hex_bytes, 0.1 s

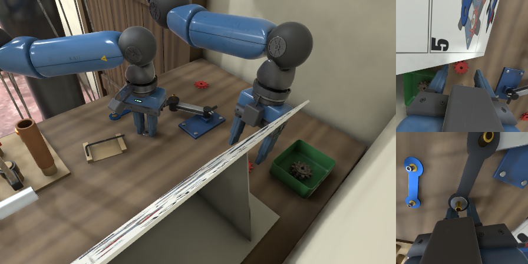R -105 444 480, 0 100 0, 96 0 -27, 23. L 133 389 376, -13 98 -13, -70 0 72, 64. Base. Camera 1276, 4 68 73, 100 -6 0

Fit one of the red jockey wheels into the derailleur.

800800800800800800FFF7F580183F80080080052B800800800
